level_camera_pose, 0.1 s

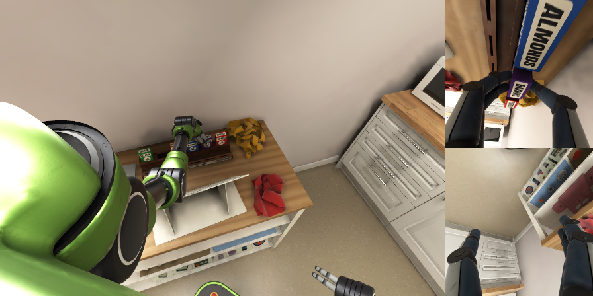R 382 853 81, 3 93 36, -84 -17 52, 126, tips 0 -75 146, 12 74 147, -12 74 147. L -89 859 729, 42 89 14, -40 4 92, 23, tips 0 20 145, 12 -18 146, -12 -22 147. Base. Head 32 52. Camera 975, 0 79 61, 100 0 0
R596713270503593536416483552126t500500500i500500500m500500500 L478715432542589514460504592023t500500500i500500500m500500500 B500500500 E500500

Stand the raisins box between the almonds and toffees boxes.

L478715432542589514460504592008t500486495i500512495m500512496
